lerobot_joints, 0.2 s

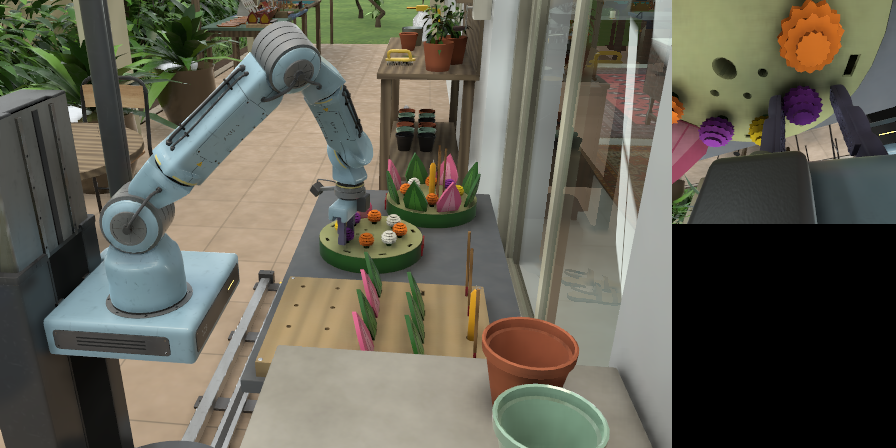R joints -6 41 41 114 -54 47 76, 431 271 31, -1 0 -100, -25 -97 0, 41. Torso joints 484. Base. Camera 576 -1049 629, -12 91 -40, 99 13 -1
{"j1.pos": -6.2, "j2.pos": 41.2, "j3.pos": 41.1, "j4.pos": 114.5, "j5.pos": -53.7, "j6.pos": 47.0, "j7.pos": 75.9, "grip.pos": 57, "t1.pos": 483.7, "forward.pos": 0.0, "left.pos": 0.0, "turn_left.pos": 0.0}

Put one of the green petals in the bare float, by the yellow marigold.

{"j1.pos": -6.3, "j2.pos": 41.2, "j3.pos": 41.1, "j4.pos": 114.3, "j5.pos": -53.6, "j6.pos": 47.2, "j7.pos": 75.8, "grip.pos": 57, "t1.pos": 483.7, "forward.pos": 0.0, "left.pos": 0.1, "turn_left.pos": 0.0}
